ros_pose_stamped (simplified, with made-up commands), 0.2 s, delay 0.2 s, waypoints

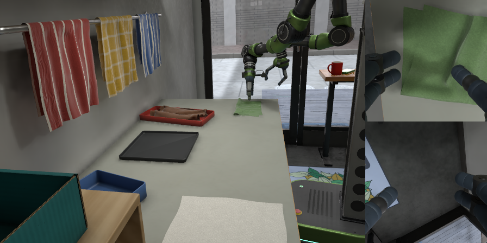R 359 -303 81, 37 0 -93, 93 1 37, 65, tips 0 -42 145, 12 41 147, -12 41 147. L 451 -80 44, 1 -7 -100, -18 98 -7, 58, tips 0 38 146, 12 -37 147, -12 -37 146. Base. Camera 69 1640 515, 40 -85 -33, -91 -40 -6
right_pose: {position: {x: 0.3588, y: -0.3032, z: 0.0808}, orientation: {x: 0.692, y: 0.696, z: 0.135, w: 0.133}}
right_gripper: {position: 0.0654}
right_thumb: {thumb_x: 0.0000, thumb_y: -0.0419, thumb_z: 0.1454}
right_index: {index_x: 0.0115, index_y: 0.0406, index_z: 0.1465}
right_middle: {middle_x: -0.0115, middle_y: 0.0406, middle_z: 0.1466}
left_pose: {position: {x: 0.4512, y: -0.0801, z: 0.0444}, orientation: {x: -0.091, y: 0.995, z: -0.033, w: 0.002}}
left_gripper: {position: 0.0581}
left_thumb: {thumb_x: 0.0000, thumb_y: 0.0383, thumb_z: 0.1457}
left_index: {index_x: 0.0115, index_y: -0.0370, index_z: 0.1467}
left_middle: {middle_x: -0.0115, middle_y: -0.0368, middle_z: 0.1465}
base: {forward: 0.0000, left: 0.0000, turn_left: 0.000}

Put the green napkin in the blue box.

right_pose: {position: {x: 0.3588, y: -0.3033, z: 0.0808}, orientation: {x: 0.691, y: 0.697, z: 0.135, w: 0.133}}
right_gripper: {position: 0.0657}
right_thumb: {thumb_x: 0.0000, thumb_y: -0.0417, thumb_z: 0.1454}
right_index: {index_x: 0.0115, index_y: 0.0407, index_z: 0.1465}
right_middle: {middle_x: -0.0115, middle_y: 0.0409, middle_z: 0.1466}
left_pose: {position: {x: 0.4497, y: -0.0687, z: 0.0255}, orientation: {x: -0.091, y: 0.996, z: -0.010, w: 0.003}}
left_gripper: {position: 0.0660}
left_thumb: {thumb_x: 0.0000, thumb_y: 0.0423, thumb_z: 0.1457}
left_index: {index_x: 0.0115, index_y: -0.0410, index_z: 0.1467}
left_middle: {middle_x: -0.0115, middle_y: -0.0408, middle_z: 0.1465}
base: {forward: -0.0001, left: 0.0001, turn_left: 0.000}
